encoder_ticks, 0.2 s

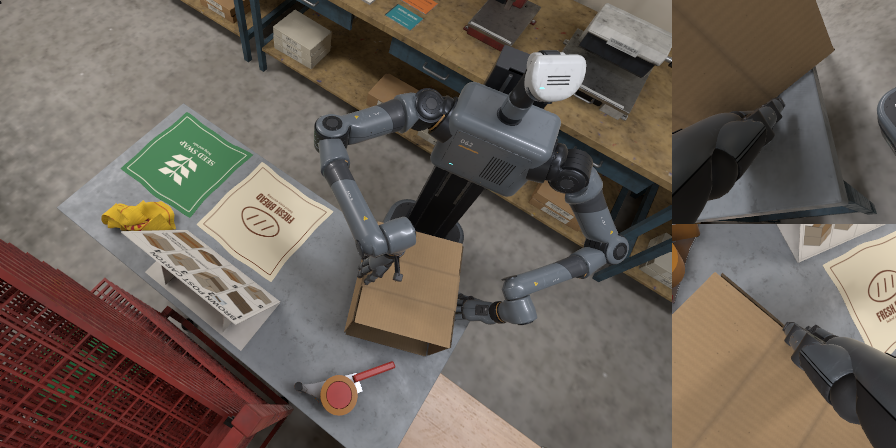R joints 76 62 -61 93 -85 96 -55, 521 -91 259, -15 61 -78, 17 -76 -63, 29, tips 58 103 74, 34 144 94, 6 154 101, -22 145 96. L joints 9 56 -29 121 67 -70 -35, 437 201 8, -4 16 -99, -23 96 17, 26, tips 58 -104 74, 33 -140 100, 6 -153 101, -22 -145 97. Torso joints 660. Base. Camera 921 -151 1299, -40 -13 -91, -45 89 7
2912,2748,1349,3111,1077,3139,1421,29,58,103,74,34,144,94,6,154,101,-22,145,96,2146,2683,1714,3425,2813,1254,1650,26,58,-104,74,33,-140,100,6,-153,101,-22,-145,97,660,0,0,2048

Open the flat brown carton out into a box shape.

2919,2739,1344,3109,1071,3146,1429,28,58,103,74,34,143,96,6,153,101,-22,144,98,2155,2674,1704,3423,2805,1251,1658,27,58,-104,74,33,-143,97,6,-154,100,-22,-145,97,660,0,0,2048
